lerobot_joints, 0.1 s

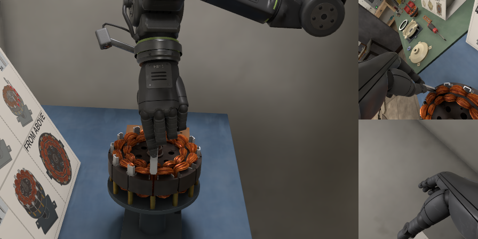R joints 4 0 -7 104 43 -15 51, 587 -84 389, 58 81 12, 81 -59 5, 81, tips 13 -10 103, 18 89 104, 3 90 105, -11 90 102, -24 88 86. L joints 96 34 -140 103 80 -80 168, 420 283 206, -8 -2 -100, 14 -99 1, 0, tips 12 -34 105, 14 -45 106, 6 -37 56, -8 -34 50, -18 -34 45. Torso joints 912. Base. Camera 363 899 572, 3 -89 -46, -100 -7 6
{"right_j1.pos": 4.4, "right_j2.pos": -0.5, "right_j3.pos": -7.0, "right_j4.pos": 104.0, "right_j5.pos": 43.2, "right_j6.pos": -14.8, "right_j7.pos": 50.9, "right_grip.pos": 100, "right_thumb_x.pos": 12.5, "right_thumb_y.pos": -10.4, "right_thumb_z.pos": 103.3, "right_index_x.pos": 17.8, "right_index_y.pos": 89.0, "right_index_z.pos": 104.3, "right_middle_x.pos": 3.3, "right_middle_y.pos": 89.6, "right_middle_z.pos": 105.3, "right_ring_x.pos": -10.6, "right_ring_y.pos": 89.9, "right_ring_z.pos": 102.2, "right_little_x.pos": -23.6, "right_little_y.pos": 87.9, "right_little_z.pos": 85.8, "left_j1.pos": 96.2, "left_j2.pos": 33.8, "left_j3.pos": -140.1, "left_j4.pos": 103.3, "left_j5.pos": 79.6, "left_j6.pos": -79.8, "left_j7.pos": 168.3, "left_grip.pos": 0, "left_thumb_x.pos": 12.3, "left_thumb_y.pos": -34.2, "left_thumb_z.pos": 105.4, "left_index_x.pos": 13.7, "left_index_y.pos": -44.7, "left_index_z.pos": 105.9, "left_middle_x.pos": 5.6, "left_middle_y.pos": -36.6, "left_middle_z.pos": 55.7, "left_ring_x.pos": -7.9, "left_ring_y.pos": -34.2, "left_ring_z.pos": 49.8, "left_little_x.pos": -18.0, "left_little_y.pos": -34.1, "left_little_z.pos": 44.8, "t1.pos": 912.3, "forward.pos": 0.0, "left.pos": 0.0, "turn_left.pos": 0.0}

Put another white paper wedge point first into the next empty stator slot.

{"right_j1.pos": 4.4, "right_j2.pos": -0.4, "right_j3.pos": -7.1, "right_j4.pos": 104.0, "right_j5.pos": 43.2, "right_j6.pos": -14.7, "right_j7.pos": 50.9, "right_grip.pos": 100, "right_thumb_x.pos": 12.5, "right_thumb_y.pos": -10.3, "right_thumb_z.pos": 103.3, "right_index_x.pos": 17.8, "right_index_y.pos": 89.0, "right_index_z.pos": 104.3, "right_middle_x.pos": 3.3, "right_middle_y.pos": 89.6, "right_middle_z.pos": 105.3, "right_ring_x.pos": -10.6, "right_ring_y.pos": 89.9, "right_ring_z.pos": 102.2, "right_little_x.pos": -23.6, "right_little_y.pos": 87.8, "right_little_z.pos": 85.8, "left_j1.pos": 95.0, "left_j2.pos": 33.0, "left_j3.pos": -140.1, "left_j4.pos": 102.3, "left_j5.pos": 79.5, "left_j6.pos": -79.7, "left_j7.pos": 168.4, "left_grip.pos": 0, "left_thumb_x.pos": 13.5, "left_thumb_y.pos": -43.1, "left_thumb_z.pos": 102.5, "left_index_x.pos": 14.9, "left_index_y.pos": -36.4, "left_index_z.pos": 103.5, "left_middle_x.pos": 5.6, "left_middle_y.pos": -36.6, "left_middle_z.pos": 56.4, "left_ring_x.pos": -8.0, "left_ring_y.pos": -33.8, "left_ring_z.pos": 50.2, "left_little_x.pos": -17.8, "left_little_y.pos": -34.1, "left_little_z.pos": 44.7, "t1.pos": 912.3, "forward.pos": -0.2, "left.pos": -0.1, "turn_left.pos": 0.0}
